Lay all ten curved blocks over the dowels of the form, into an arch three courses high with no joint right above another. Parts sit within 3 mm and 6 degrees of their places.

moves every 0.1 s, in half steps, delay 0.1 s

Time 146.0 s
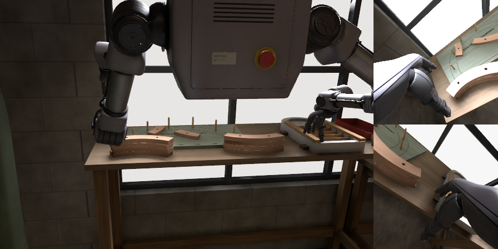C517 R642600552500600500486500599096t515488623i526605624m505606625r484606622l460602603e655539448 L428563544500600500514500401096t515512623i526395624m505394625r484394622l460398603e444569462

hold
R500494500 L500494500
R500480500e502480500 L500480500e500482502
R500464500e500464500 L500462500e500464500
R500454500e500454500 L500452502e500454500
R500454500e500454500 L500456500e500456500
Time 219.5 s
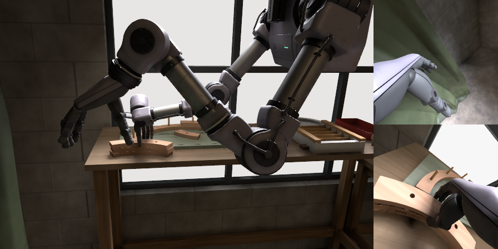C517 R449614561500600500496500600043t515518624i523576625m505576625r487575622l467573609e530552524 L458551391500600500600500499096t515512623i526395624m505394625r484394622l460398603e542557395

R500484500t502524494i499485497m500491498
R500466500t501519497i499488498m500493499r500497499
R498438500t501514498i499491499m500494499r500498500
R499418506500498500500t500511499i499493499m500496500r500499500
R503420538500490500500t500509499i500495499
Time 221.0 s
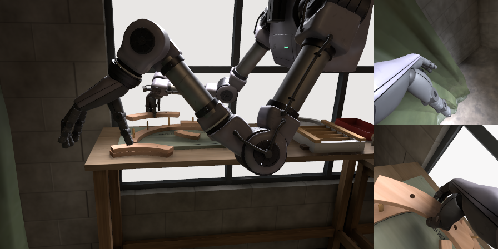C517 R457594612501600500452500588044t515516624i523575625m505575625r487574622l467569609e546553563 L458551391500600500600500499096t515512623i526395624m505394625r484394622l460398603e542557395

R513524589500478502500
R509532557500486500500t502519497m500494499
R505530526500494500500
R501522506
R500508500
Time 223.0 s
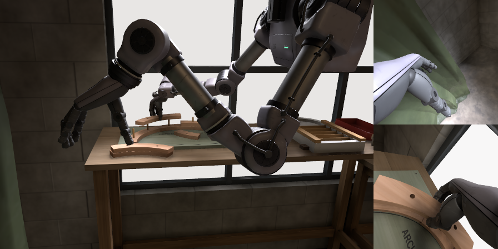C517 R460604631503600502436501577045t515516625i523575626m505575626r487574622l467569609e545547572 L458551391500600500600500499096t515512623i526395624m505394625r484394622l460398603e542557395

R500500500
Rt501513498i500493499m500496499
R500500500
R500508500
R500520500
R500532500
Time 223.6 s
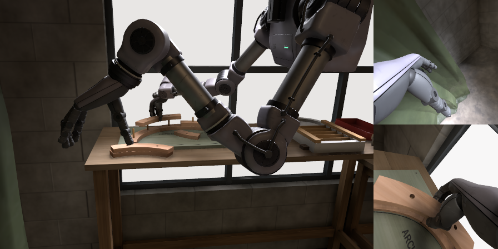C517 R460605631503600502436501577045t515516625i523575626m505575626r487574622l467569609e545547572 L458551391500600500600500499096t515512623i526395624m505394625r484394622l460398603e542557395

R500540500t500511499i500494499r500499500
R500538500t500504500i500498500m500499500
R500528500t500499500i500501500m500501500r500501500
R500516500l500501500
Rt500499500i500501500m500501500r500501500l500502500
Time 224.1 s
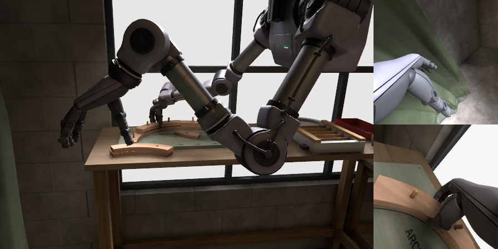C517 R460614631504600501436501577047t515514625i523576626m505576626r487575622l467569609e541547569 L458551391500600500600500499096t515512623i526395624m505394625r484394622l460398603e542557395

Ri500501500m500501500r500502500
Rt500498500i500503500m500503500r500503500l499503500
Rt500495500i501507500m500507500r499508500l498508500
Rl498509500
Rt501498500l498510500
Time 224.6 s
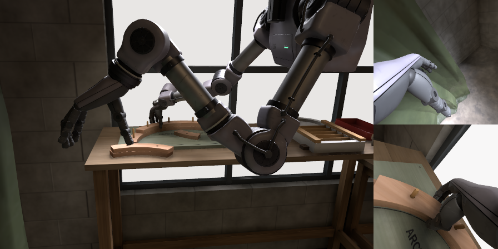C517 R460615631504600502436501577056t514510625i524581626m505581626r486581622l466576609e541546569 L458551391500600500600500499096t515512623i526395624m505394625r484394622l460398603e542557395

hold
R500486500
R500468500t500499500i500501500m500501500r500502500l500502500
R500442502t500496500i500505500m500505500r500505500l499505500
R502420500500498500500t500495500r499506500l499505500
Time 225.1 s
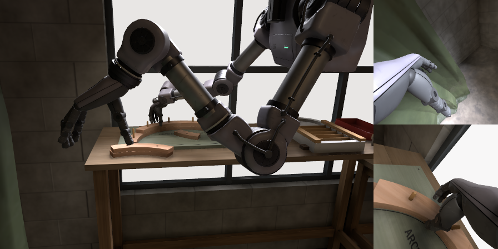C517 R460610631503600502436501577061t515509625i524584626m505584626r486585622l464585609e542547570 L458551391500600500600500499096t515512623i526395624m505394625r484394622l460398603e542557395

R521416492498476502500
R545430479498446500500
R563460469498426500500
R565478465498418500500
R566492463498414500500
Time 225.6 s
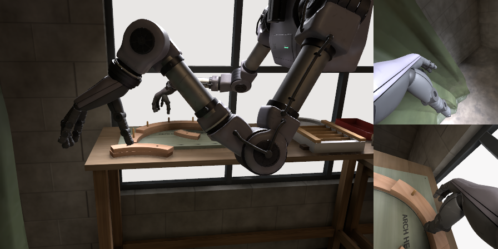C517 R469594627502600503411500546069t515504625i524588626m505588626r485590622l463588610e563546584 L458551391500600500600500499096t515512623i526395624m505394625r484394622l460398603e542557395

R565498465496416501500
R565500467496418501500
R567500469496418501500
R567500467496418499500
R565500467496416499500
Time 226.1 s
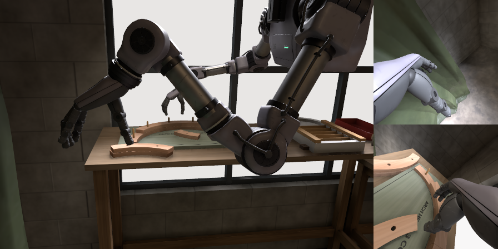C517 R486593617500600503404501473069t515504625i524588626m505588626r485590622l463588610e584524604 L458551391500600500600500499096t515512623i526395624m505394625r484394622l460398603e542557395

R563514469496418499500
R563532469496418501500
R552558474496434501500
R535578483498454498500
R519574490500474498500
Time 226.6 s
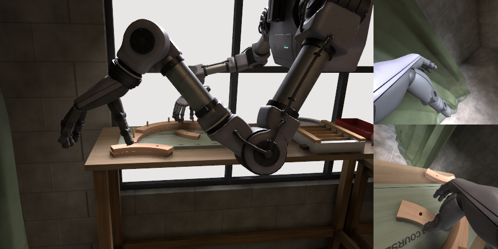C517 R501602609499600500442500419069t515504625i524588626m505588626r485590622l463588610e583521605 L458551391500600500600500499096t515512623i526395624m505394625r484394622l460398603e542557395

R507556495
R502530500
R500512500500500500500
hold
hold
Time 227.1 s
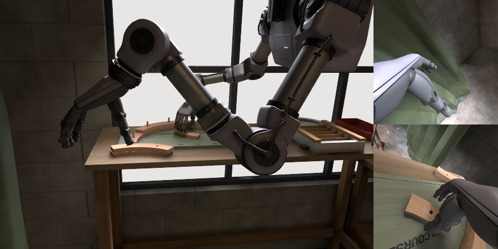C517 R503612608500600500448500414069t515504625i524588626m505588626r485590622l463588610e580533598 L458551391500600500600500499096t515512623i526395624m505394625r484394622l460398603e542557395

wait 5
R500500502
hold
hold
hold
R500514502t500501500i500499500m500497500r500498500l500498500
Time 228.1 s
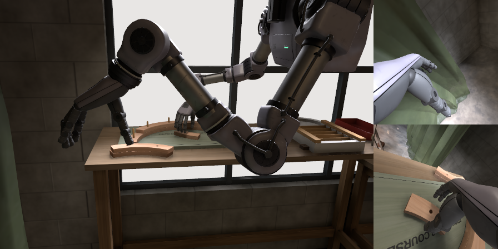C517 R503612608500600500448500414069t515504625i524588626m505588626r485590622l463588610e580533598 L458551391500600500600500499096t515512623i526395624m505394625r484394622l460398603e542557395

R500530502t500505500i500496500m500494500r500495500l501495500
R500538498t500508500i499492500m500491500r501491500l502493500
R500534498t500510500i499490500m500490500r501490500l501494499
R500522500t500510500i499490500m500494500r501489500
Rt500508500i500496500r500495500l501496499
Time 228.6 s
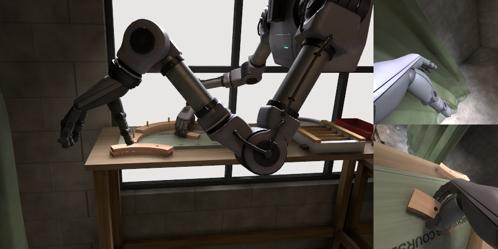C517 R503619608500600500448500414051t515513625i523579626m505578626r486579622l466577610e576538594 L458551391500600500600500499096t515512623i526395624m505394625r484394622l460398603e542557395

Rt500498499m500498499r500496500l500499499
Rt501513497i499491498m500494498r500497499l501496500
Rt502530492i499483496m500490497r500495499l501496500
Rt503542487i498478494m500488497r500494499
Rt503539488i498480495m500489497
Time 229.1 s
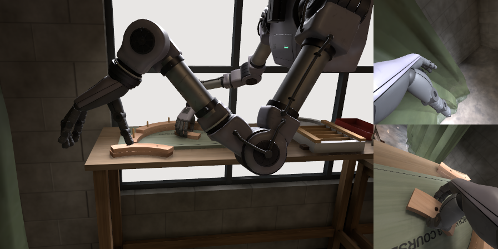C517 R503620608500600500448500414044t515516624i523575625m505576625r487574622l467572610e576539594 L458551391500600500600500499096t515512623i526395624m505394625r484394622l460398603e542557395

Rt504538489i498479495m500487497l501498500
R500496500t503531492i499482496m500489498r500495499
R500482500t503526494i499485497m500491498r500496499
R500464502t502520496i499489498m500493498r500497499
R501434504t502515498i499492499m500494499r500498500
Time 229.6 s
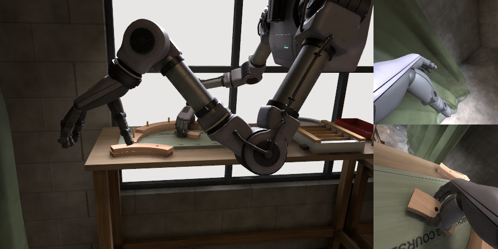C517 R503617608500600500448500414044t515516624i523575625m505575625r487574622l467570610e577538594 L458551391500600500600500499096t515512623i526395624m505394625r484394622l460398603e542557395

R496412501500502500500t501512498i499493499m500495499r500499500
R476404492500512500500t501511498i500494499m500496499
R452412483498524498500t501514498i499493499m500495499
R419438471498540500500t501520497i499490499m500494499r500498499
R396468465500550500500t502525495i499487497m500493498r500497499
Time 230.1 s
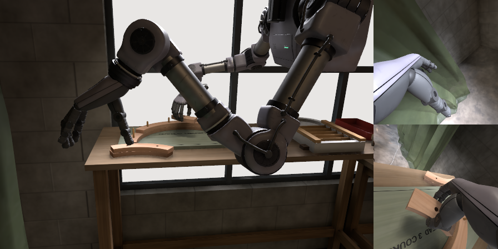C517 R496596607500600501438501421045t515515624i523575625m505575625r487574622l467570610e582522605 L458551391500600500600500499096t515512623i526395624m505394625r484394622l460398603e542557395

R384488459498556500500m500492498
R378496458500558502500t501523495i499487497r500498500
R378500460500558502500t501522496i499488498
R378502458500558502500
R378504460502560500500
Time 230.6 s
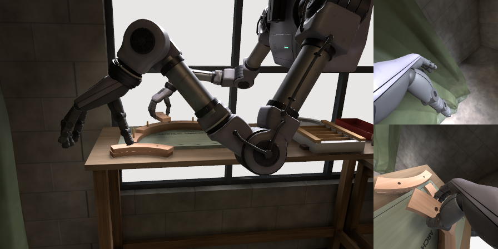C517 R465593597500600499408500462044t515516624i523575625m505575625r487575622l467570610e567542589 L458551391500600500600500499096t515512623i526395624m505394625r484394622l460398603e542557395

R380508460502558500500
R389516462502552502500
R406526465502546502500t502521496i499489498m500493498
R440534473502530500500t502520496
R471534485504514499500
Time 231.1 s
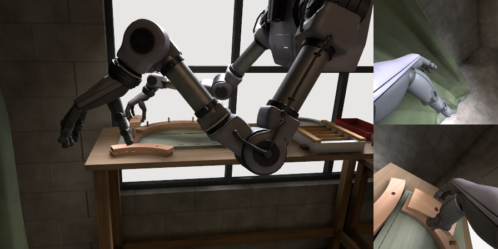C517 R438597588500600499400500508044t515516624i523575625m505575625r487575622l467570610e540550562 L458551391500600500600500499096t515512623i526395624m505394625r484394622l460398603e542557395

R491524496
hold
hold
Rt502521496m500493499
hold
hold
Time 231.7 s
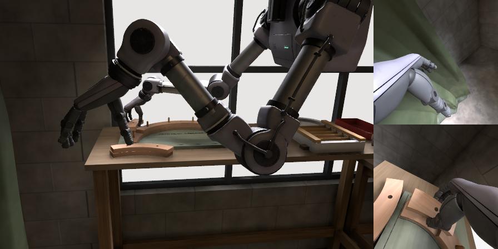C517 R436601587500600500401500511045t515516624i523575625m505575626r487574622l467570610e535549557 L458551391500600500600500499096t515512623i526395624m505394625r484394622l460398603e542557395

hold
R500502500t501520496
R500508500500498498500
R500510500
R498510500500498500500t501519497i499490498
R500512500
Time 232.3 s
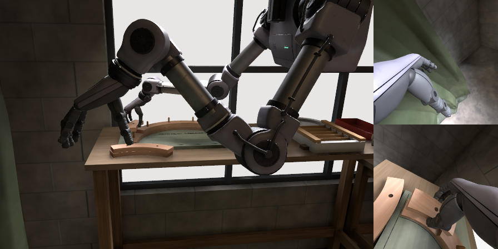C517 R436602587501600500400501510045t515516624i523575625m505575626r487575622l467570610e535549557 L458551391500600500600500499096t515512623i526395624m505394625r484394622l460398603e542557395

R500512500
R500510500
R500506500m500494498
hold
hold
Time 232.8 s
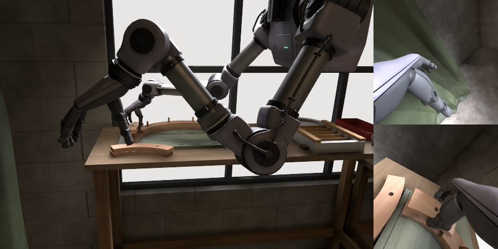C517 R435605587500600500400500509045t515516624i523575625m505575626r487574622l467570610e534549556 L458551391500600500600500499096t515512623i526395624m505394625r484394622l460398603e542557395

R500510500t502521496
R500522500t502522496i499489498m500493498
R500534500r500497499
R500540500t501517498i499491499m500495499r500498500
R500536500t500506500i500497500m500498500r500499500
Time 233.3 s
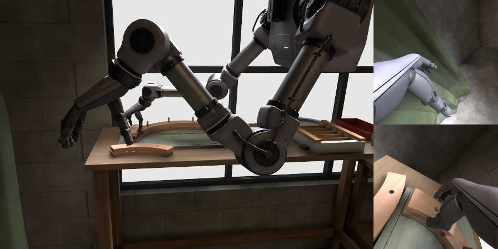C517 R435609587501600500400501509044t515516624i523575625m505575625r487574622l467570610e533549556 L458551391500600500600500499096t515512623i526395624m505394625r484394622l460398603e542557395

R500526500t500499500i500501500m500501500r500501500
R500516500l500501500
Ri500501500m500501500r500501500l500502500
Rt500499500i500501500m500501500r500502500
Rt500498500i500503500m500503500r500504500l499504500
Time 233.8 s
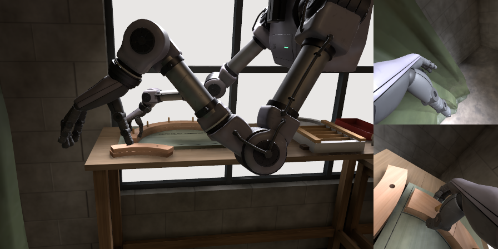C517 R435615587500600500400500509049t515513624i523577626m505577626r487576622l467571610e531548554 L458551391500600500600500499096t515512623i526395624m505394625r484394622l460398603e542557395

Rt500494500i501506500m500507500r499508500l498508500
Rt500496500l498510500
Rt500498500l498509500
hold
R500492500t500501500i500501500
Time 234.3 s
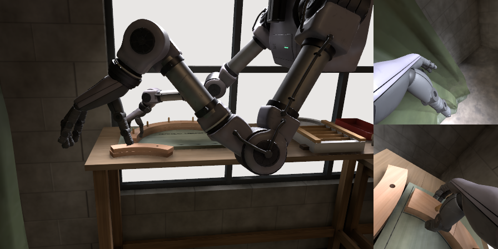C517 R435615587500600500400500509059t515509624i524583626m505584625r486584622l464583610e531548554 L458551391500600500600500499096t515512623i526395624m505394625r484394622l460398603e542557395

R500476500
R500450500t500498500i500503500m500503500r500503500l499503500
R500422500500502500500t500495500i501506500m500505500r499506500
R506412489500518500500m500505500
R517426470500548500500l500502499
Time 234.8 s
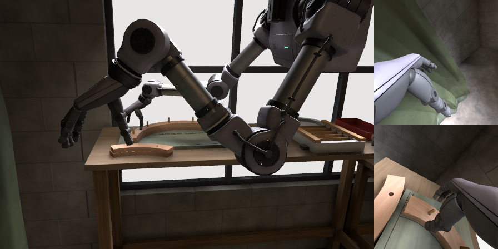C517 R435602587500600501401500511066t515507624i524587626m505587626r486588622l464587610e534549556 L458551391500600500600500499096t515512623i526395624m505394625r484394622l460398603e542557395

R527452452498574498500
R530474445498586500500l500502500
R528490446500586500500l500499501
R530500443502586500500l500499501
R530510445502584498500l500501500
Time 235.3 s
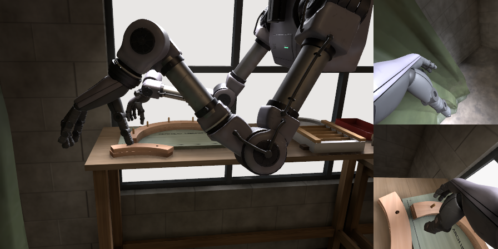C517 R442593574500600499430500571070t515505624i524589626m505589625r485590622l463588609e539557542 L458551391500600500600500499096t515512623i526395624m505394625r484394622l460398603e542557395

R530522445500586498500
R527542450500578500500
R519570460502560500500
R513582473502540498500
R506566487
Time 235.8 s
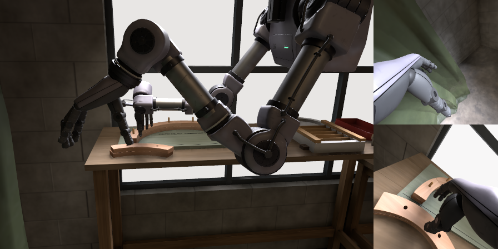C517 R449604562500600500488500599070t515505624i524589626m505589625r485590622l463590609e534555526 L458551391500600500600500499096t515512623i526395624m505394625r484394622l460398603e542557395

R501540496500504500500
R502518500
hold
R500500500
hold
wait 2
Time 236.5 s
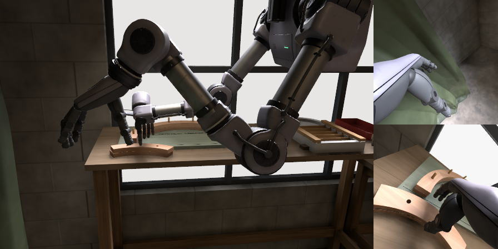C517 R450612561500600500493500600070t515505624i524589626m505589625r485590622l463590609e532553525 L458551391500600500600500499096t515512623i526395624m505394625r484394622l460398603e542557395

hold
R500516500500506500500t500503500i500497500m500497500r500497500l501497501
R502530498500510500500t500506500i499494500m500493500r501494500l501494501
R502538498500508500500t500509500i499491500m500490500r501491500l502491500
R500534498t500511500i499490500m500489500r501489500l502490499
R500520500t500510500i499494500m500495500r501494500l502492499
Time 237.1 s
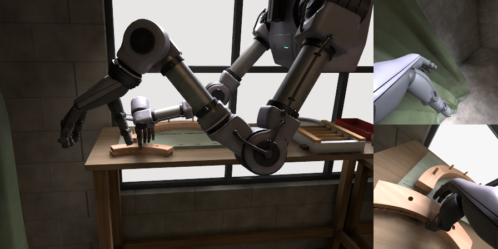C517 R450618561500600500498500600055t515512624i524582626m505581626r486582622l465581610e530552524 L458551391500600500600500499096t515512623i526395624m505394625r484394622l460398603e542557395

Rt500498500i500495500m500495500r500495500l501497500
Rt501504499i500496499m500497499r500495500l501497500
Rt502521496i499489498m500493498r500495500l501497500
Rt503538489i499483496m500491497
R500500500t503541486i499481495m500490497r500494499
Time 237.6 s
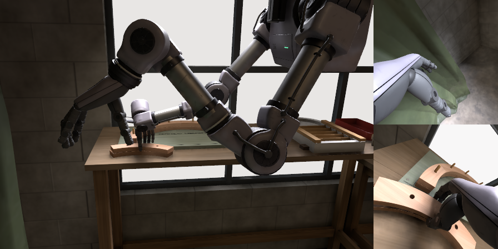C517 R450619561500600500498500600044t515516624i523575625m505576625r487575622l466573609e529551525 L458551391500600500600500499096t515512623i526395624m505394625r484394622l460398603e542557395

Rt503539487i498479495m500487497l500499500
Rt503535489i498480495m500487497l501497500
R500498500t503529493i499483497m500489498
R500484500t502522495i499487498m500492498r500496499
R500466500t501517497i499490499m500493499r500497499
R498436500t500512498i499493499m500495499
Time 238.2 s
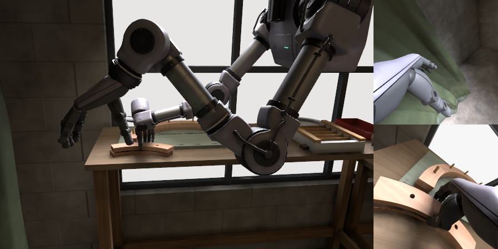C517 R450617561500600500498500600044t515517624i523575625m505576625r487574622l467570609e530552525 L458551391500600500600500499096t515512623i526395624m505394625r484394622l460398603e542557395

R501414504t500509499i500495499m500496499r500498499
R508402521t500508499
R520410543t500512498i500495499
R535436575500498498500t501519497i499492499m500495499
R545466597500496500500t501523496i499490499m500494499r500498500
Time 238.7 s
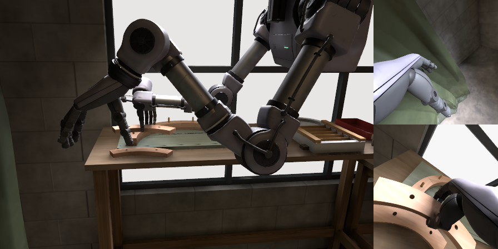C517 R453596567500600500497500600045t515515624i523575625m505575625r487574621l467570609e534554527 L458551391500600500600500499096t515512623i526395624m505394625r484394622l460398603e542557395

R554486612500494500500t502525495i499489498m500493498
R554496612500494500500t502523495
R552498612500494498500t501521496
R552498610t501519496i499490498
R552498610500496500500m500493499
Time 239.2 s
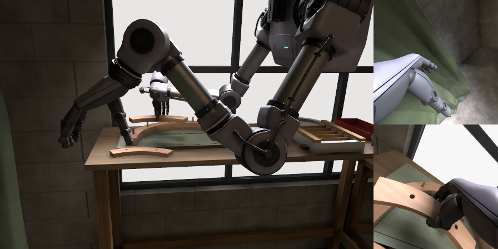C517 R467593596500600499492501600044t515517624i523575625m505575625r487575622l467570609e546559548 L458551391500600500600500499096t515512623i526395624m505394625r484394622l460398603e542557395

R554500610502496500500t501518497i499491499m500494499
R554500612502494500500
R552498610
R554500612500496500500t501517497
R554506610500496500500t501516497i500492498
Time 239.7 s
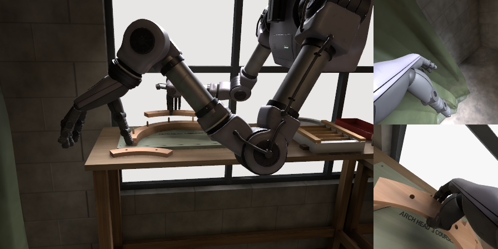C517 R481593625500600500488500599044t515516624i523575626m505576626r487575622l467570609e561554573 L458551391500600500600500499096t515512623i526395624m505394625r484394622l460398603e542557395

R548514599500496500500
R538522580500496502500t501515498i500493499
R524530552t502518497i500492499
R513532524t502520496i499490498m500493498
R503520504
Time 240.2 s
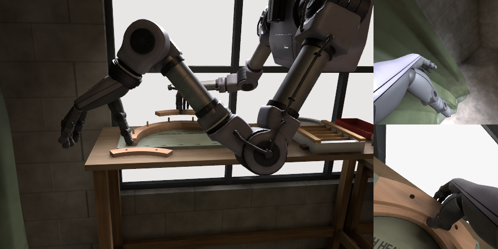C517 R491599645500600500485500599044t515516624i523575625m505575626r487574622l467570609e571545587 L458551391500600500600500499096t515512623i526395624m505394625r484394622l460398603e542557395

R500506500
Ri499491499
hold
hold
hold
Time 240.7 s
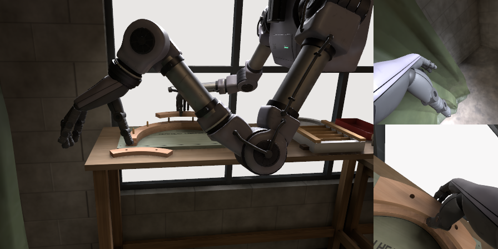C517 R491601645500600500485500599044t515516624i523575626m505575625r487574622l467570609e570545586 L458551391500600500600500499096t515512623i526395624m505394625r484394622l460398603e542557395

Rt501519496
Rt501518497
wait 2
R500500500500498500500
R500504500498494500500
R500508500
R500510500t501517497m500494498
R500512498
R500512500
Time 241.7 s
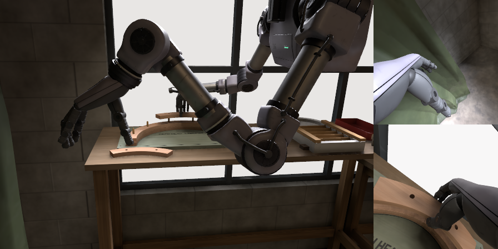C517 R491602645499600499482501598044t515516624i523575626m505575625r487574622l467570609e571546586 L458551391500600500600500499096t515512623i526395624m505394625r484394622l460398603e542557395

R498510500
R498508500t501519497
R500504500
hold
hold
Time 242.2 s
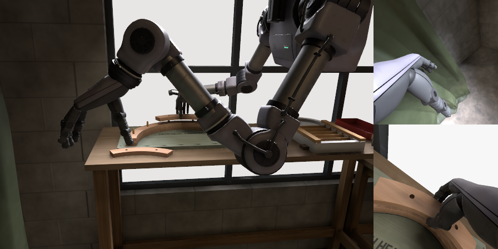C517 R491605645499600499483501598044t515516624i523575626m505575625r487574622l467570609e570547585 L458551391500600500600500499096t515512623i526395624m505394625r484394622l460398603e542557395

hold
R500508500
R500518500t500513498i500493499m500495499
R500524500t500505500i500498500m500498500r500499500
R500522500t500499500i500501500m500501500r500501500
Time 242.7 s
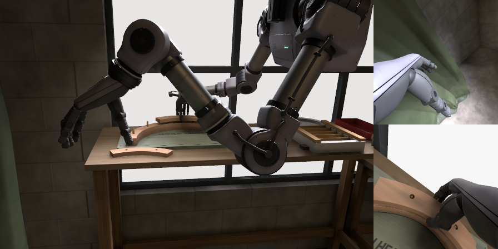C517 R491608645499600499483501598045t515516624i523575626m505576625r487574622l467570609e569547584 L458551391500600500600500499096t515512623i526395624m505394625r484394622l460398603e542557395

R500512500l500501500
Ri500501500m500501500r500501500l500502500
R500502500t500499500i500501500m500501500r500502500
Rt500498500i500503500m500503500r500503500l499504500
Rt500494500i501506500m500506500r499508500l498508500
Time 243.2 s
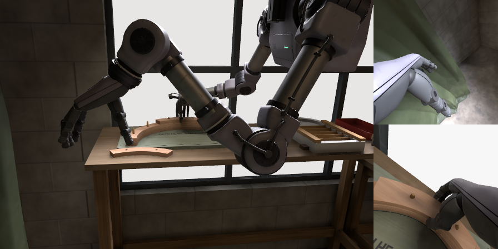C517 R491610645499600499483501598049t515514625i523577626m505577625r487576622l467572609e568548583 L458551391500600500600500499096t515512623i526395624m505394625r484394622l460398603e542557395

Rt500495500i501506500m500506500l498510500
Rt500498500l499506500
R500498500t500501500i500501500m500501500r500501500l499504500
R500486500t500498500i500503500m500503500r500503500l499506500
R500468500t500495500i501506500m500506500r499506500
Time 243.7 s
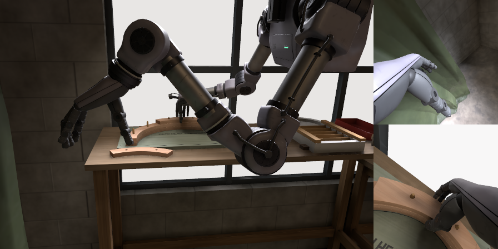C517 R491610645499600499483501598059t515510625i524584626m505584625r486584622l465582609e568548583 L458551391500600500600500499096t515512623i526395624m505394625r484394622l460398603e542557395

R500446500
R500432500i500503500
R500434500502500498500
R500452500
R500476500
